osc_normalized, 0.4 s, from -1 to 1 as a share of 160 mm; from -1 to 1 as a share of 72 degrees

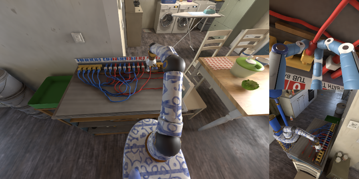R 704 -52 60, 21 -4 -98, 18 98 -1, 14, tips 0 -19 146, 15 6 142, 5 9 139. Base. Head -4 53. Camera 14 146 651, 60 -4 -80, -7 -100 0

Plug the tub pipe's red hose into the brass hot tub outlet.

[-0.006, 0.001, -0.002, 0.000, 0.000, 0.000, 0.79, 0.000, -0.059, 0.023, 0.060, 0.027, 0.027, -0.032, 0.033, 0.029, 0.000, 0.000, 0.000, 0.000, 0.000]
